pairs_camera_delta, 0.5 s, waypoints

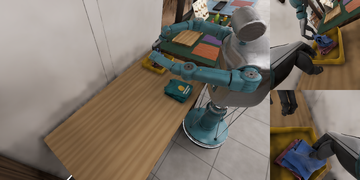R 220 -376 1366, 22 65 73, -97 11 20, 6, tips 13 32 125, 22 51 126, 4 54 127. L 174 -235 1238, 7 53 85, -2 85 -53, 47, tips 15 -16 124, 21 -78 125, 4 -78 125. Base. Camera 1719, -7 -66 -75

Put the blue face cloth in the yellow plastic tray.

R: position x=-18 y=+18 z=+19 rotation rx=+0.0 ry=-0.1 rz=+0.0 grip=-6 thumb thumb_x=+3 thumb_y=+19 thumb_z=-6 index index_x=-2 index_y=-12 index_z=-5 middle middle_x=+1 middle_y=-7 middle_z=-4 | L: position x=+0 y=+0 z=+0 grip=+1 thumb thumb_x=+0 thumb_y=+0 thumb_z=+0 index index_x=+0 index_y=+0 index_z=+0 middle middle_x=+0 middle_y=+0 middle_z=+0 | base forward=+0 left=+0 turn_left=+0.0
